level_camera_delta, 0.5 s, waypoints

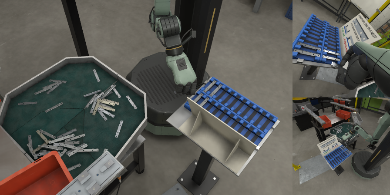R 143 884 664, 1 100 -3, 37 -3 -93, 0, tips 22 42 129, 25 67 131, 8 54 76, -14 52 67. Base. Camera 1010, -1 81 58, 100 1 0

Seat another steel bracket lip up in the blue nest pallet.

R615499501500461498500t501506497i501495498m500499501r500500500 B500500500
